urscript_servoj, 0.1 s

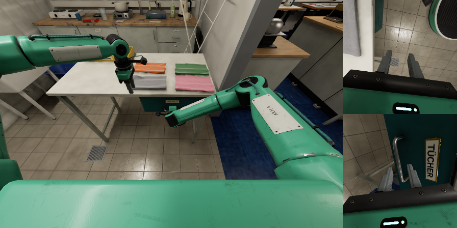R joints 82 10 -125 92 -159 67 28, 658 -8 741, 77 0 -63, 63 0 77, 32. L joints 108 40 -110 96 103 -80 -38, 617 211 987, 0 0 -100, -100 1 0, 36. Torso joints 600. Base. Head 0 52. Camera 132 1 1384, 62 0 -79, 0 -100 0
servoj([1.4317, 0.1826, -2.1818, 1.6056, -2.7710, 1.1632, 0.4898]) # right
rq_move(180) # right
servoj([1.8905, 0.6930, -1.9212, 1.6789, 1.7982, -1.4004, -0.6558]) # left
rq_move(171) # left
set_torso([0.600])
set_base([0.000, 0.000, 0.0000])
set_head([-0.0010, 0.9007])

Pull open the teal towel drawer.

servoj([1.4295, 0.1802, -2.1810, 1.5972, -2.7702, 1.1586, 0.4877]) # right
set_head([0.0003, 0.9007])
